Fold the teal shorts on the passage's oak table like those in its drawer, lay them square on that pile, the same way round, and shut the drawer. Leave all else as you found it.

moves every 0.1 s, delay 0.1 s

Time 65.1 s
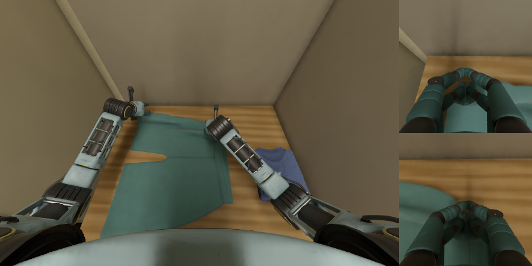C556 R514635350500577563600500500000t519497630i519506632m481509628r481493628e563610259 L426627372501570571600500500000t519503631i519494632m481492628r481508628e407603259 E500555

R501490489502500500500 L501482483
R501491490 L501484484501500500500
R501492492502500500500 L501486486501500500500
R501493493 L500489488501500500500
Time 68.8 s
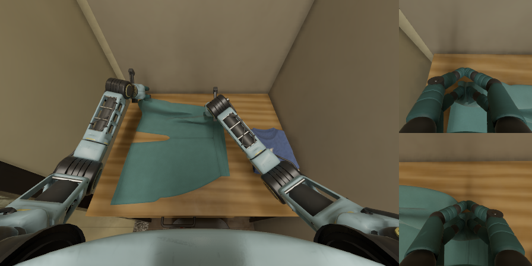C556 R514631374500576565600500500000t519497630i519506632m481509628r481493628e556600275 L426619393501569572600500499000t519503631i519494632m481492628r481508628e416593278 E500555

R501498516 L500498516 B486500500
R501498514 L500498515 B487500500
R501499514 L500498514 B488500500
R501499512 L501498512 B489500500
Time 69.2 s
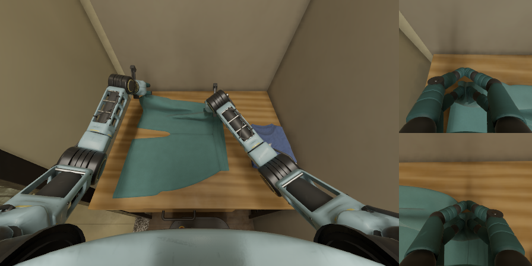C556 R514631380500576565600500500000t519497630i519506632m481509628r481493628e553597278 L426619399501569572600500499000t519503631i519494632m481492628r481508628e419589282 E500555

R501499511 L501499510 B491500500
R501499509 L501499508 B492500500
R501499507 L501499507 B494500500
R501499505 L501499505 B495500500
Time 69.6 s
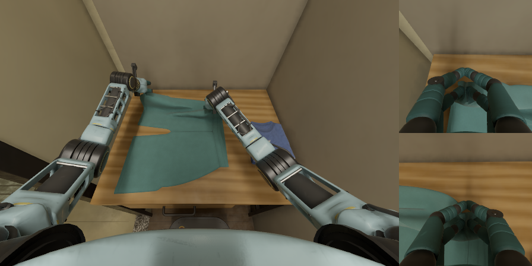C556 R514631384500576565600500500000t519497630i519506632m481509628r481493628e551595281 L426619402501569573600500499000t519503631i519494632m481492628r481508628e421586286 E500555

R501499503 L501498503 B497500500
R501499502 B498500500
L500499500
hold
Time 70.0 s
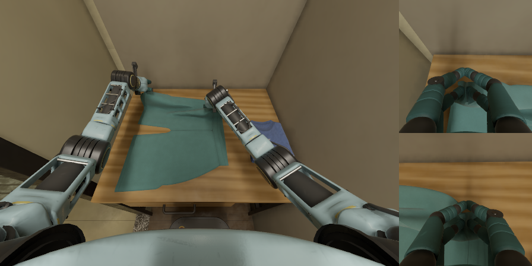C556 R514631385500576565600500500000t519497630i519506632m481509628r481493628e551594282 L426619404501569573600500499000t519503631i519494632m481492628r481508628e422585287 E500555

hold
hold
hold
R503497497 L499496496
R504494495 L498493495
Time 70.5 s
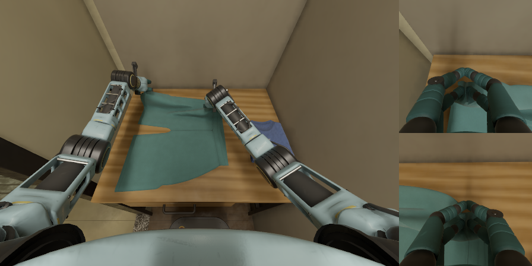C556 R514630385500576566600500500000t519497630i519506632m481509628r481493628e551594282 L426619404501569573600500499000t519503631i519494632m481492628r481508628e422585287 E500555

R504493494501501500500 L497491492
R503493493 L499489490501500500500
R502492492 L500487487
R501490490501500500500 L500484485502500500500
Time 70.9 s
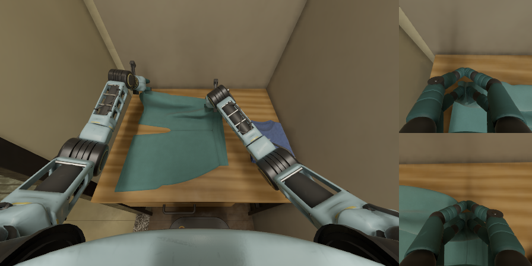C556 R515628384500575566600500499000t519497630i519506632m481509628r481493628e552595280 L425615401500568573600500500000t519503631i519494632m481492628r481508628e419587285 E500555

R501489488502500500500 L500483482
R501488487 L501480480
R501486486502500500500 L501478478502500500500
R500486486502500500500 L501476476
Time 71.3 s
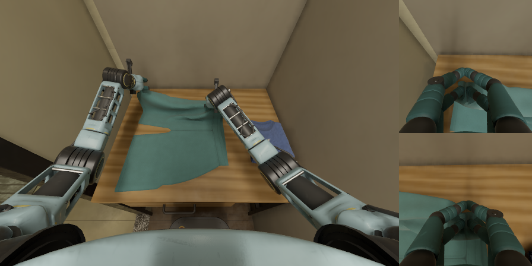C556 R515625380500574568600500499000t519497630i519506632m481509628r481493628e554598278 L425609396500567574600500500000t519503631i519494632m481492628r481508628e416591280 E500555

R501484485503500500500 L500475474502500500500
R501484484503500500500 L500473473502500500500
R501483483503500500500 L501472472502500500500
R500482482503500500500 L501471471502500500500
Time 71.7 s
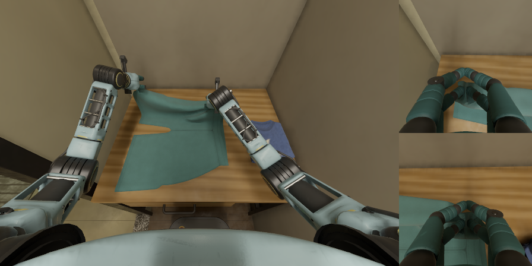C556 R515619375500571570600500499000t519497630i519506632m481509628r481493628e557600275 L425601387500565576600500500000t519503631i519494632m481492628r481508628e411594275 E500555

R501482482503500500500 L501470471502500500500e486502488
R501481481503500499500 L501469470502500500500
R501481481503500500500 L501469470502501500500
R500481481503500500500e507503496 L501469470502501500500
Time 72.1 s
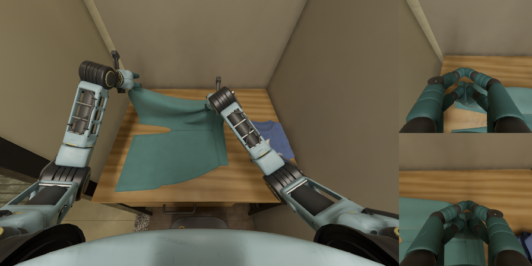C556 R515613369500569573600500499000t519497630i519506632m481509628r481493628e558603272 L425591378500563578600500500000t519503631i519494632m481492628r481508628e407595271 E500555

R501482482502500500500 L501469470502500500500
R501482482503500500500 L501470470502500500500
R501482483 L501471471502500500500
R501483483503500500500 L500472472
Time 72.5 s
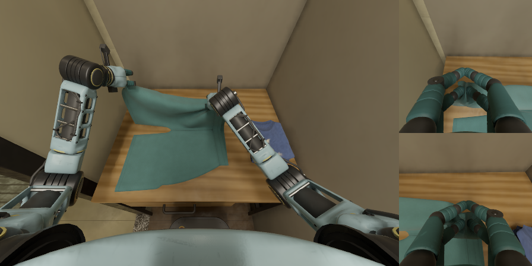C556 R515607364500566575600500500000t519497630i519506632m481509628r481493628e561604271 L425582368500561579600500500000t519503631i519494632m481492628r481508628e403595268 E500555

R501484484 L501474473502500500500
R501487484502500499500 L501477474
R500491485502500500500 L501484476502500500500
R500495486502500500500 L500491478
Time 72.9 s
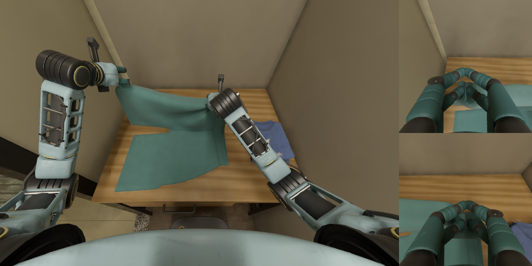C556 R515603359500564576600500500000t519497630i519506632m481509628r481493628e562605269 L425574360500559581600500500000t519503631i519494632m481492628r481508628e401595266 E500555

R501497487502500500500 L500497480501500500500
R501499489502500500500 L501498482
R501499490 L501499485
R501500492501500500500 L501499488501500500500
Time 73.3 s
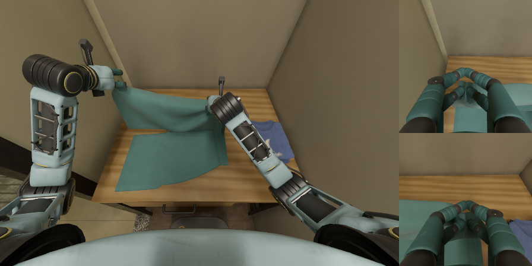C556 R515602355500563578600500500000t519497630i519506632m481509628r481493628e563606267 L425573354501558582600500500000t519503631i519494632m481492628r481508628e400597262 E500555

R501500494 L501500491
R501500496 L501500493e496500495
hold
hold
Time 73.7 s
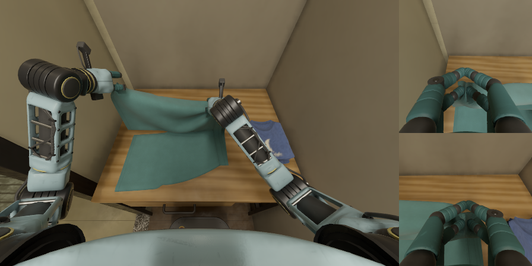C556 R515603354500562578600500500000t519497630i519506632m481509628r481493628e563607266 L424574352501557582600500500000t519503631i519494632m481492628r481508628e399597260 E500555

R501499498501500500500
hold
hold
hold
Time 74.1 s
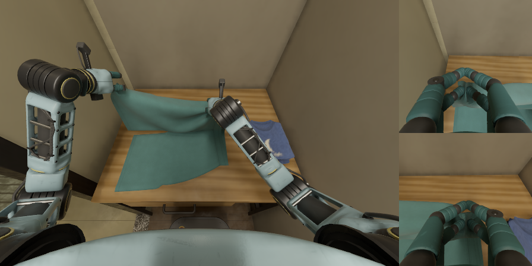C556 R515602354500562579600500500000t519497630i519506632m481509628r481493628e563607265 L424574352501557582600500500000t519503631i519494632m481492628r481508628e399597260 E500555

hold
hold
hold
R501499500 L501499499
R501499501 L501499500 B499501500
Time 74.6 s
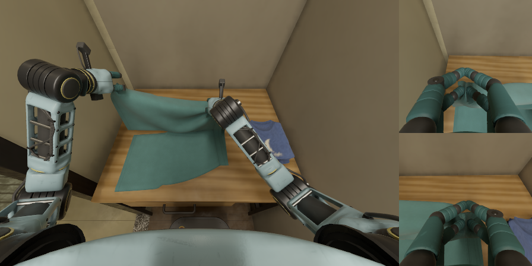C556 R515602354500562579600500500000t519497630i519506632m481509628r481493628e563607266 L424574352501557582600500500000t519503631i519494632m481492628r481508628e399597260 E500555

R502499502 L502499501 B497501500
R502499502 L502499502 B496502500
R503499503 L503499503 B496502500
R504499505 L504499505 B495503500
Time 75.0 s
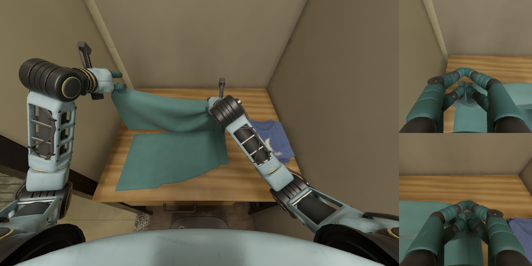C556 R515602355500562579600500500000t519497630i519506632m481509628r481493628e563607266 L425573353501557582600500500000t519503631i519494632m481492628r481508628e399597261 E500555

R505500508 L505500507 B493503500
R506500508e503496506 L505499508 B492504500
R506499508e503495507 L506498508 B492504500
R507499509 L506498510 B491505500
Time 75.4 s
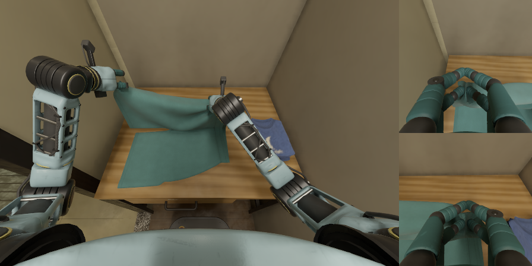C556 R517602358500562579600500500000t519497630i519506632m481509628r481493628e564606267 L426574355501557582600500500000t519503631i519494632m481492628r481508628e401597263 E500555

R507499512 L507499512 B490505500
R507499513 L507499512 B489505500
R507499513 L508499512 B488505500
R508499513 L508499513 B488506500
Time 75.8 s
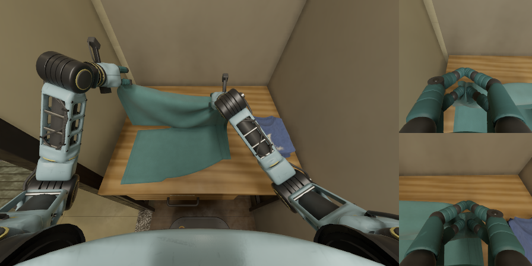C556 R519603362500562579600500500000t519497630i519506632m481509628r481493628e564605269 L429574360501558582600500500000t519503631i519494632m481492628r481508628e403596267 E500555

R509499514 L509499514 B487507500
R509499516 L509499516 B486507500
R509499517 L509499517 B486507500
R510499516500500500500 L509498516 B486507500
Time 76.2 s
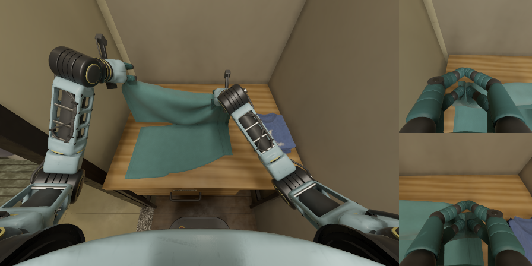C556 R521603368500562579600500500000t519497630i519506632m481509628r481493628e565603271 L431574365500558582600500500000t519503631i519494632m481492628r481508628e406594271 E500555

R511499517 L510498517 B485508500
R511499518 L510499518 B484508500
R510499518 L510499518 B484508500
R510498518e502490511 L510498518 B484508500
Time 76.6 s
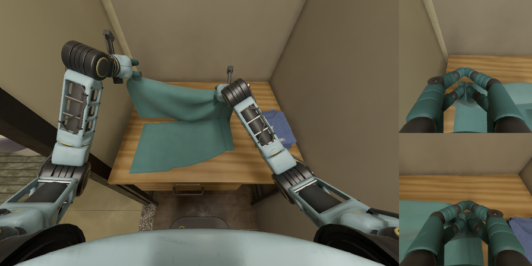C556 R525602374500562578600500500000t519497630i519506632m481509628r481493628e564601274 L434574372500558582600500500000t519503631i519494632m481492628r481508628e409593275 E500555

R511499519 L511499518 B484508500
R511499519 L511499519 B484508500
R511499519 L511499519 B484508500
R510499519 L510499518 B484508500
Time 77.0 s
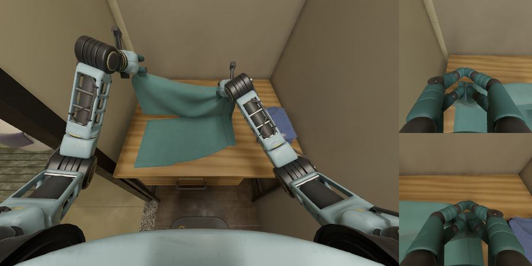C556 R528603381500562578600500499000t519497630i519506632m481509628r481493628e565598277 L438574379500558582600500500000t519503631i519494632m481492628r481508628e413590279 E500555

R510499518 L510498518 B484508500
R510499518 L510499518 B484508500
R511499518 L510498518 B484507500
R510499518 L510499517e508489512 B485507500
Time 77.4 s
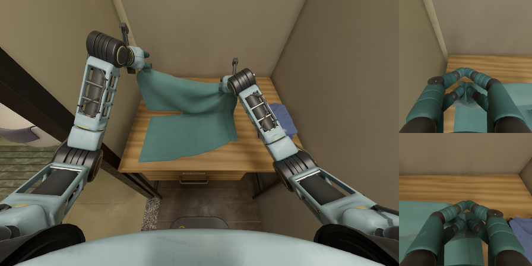C556 R531603387500562578600500499000t519497630i519506632m481509628r481493628e564595280 L441574385500558582600500500000t519503631i519494632m481492628r481508628e417588283 E500555

R510499517 L510498516 B486507500
R510499516 L509499516 B486507500
R509499516 L508499516 B486507500
R509498515 L508499515 B487507500
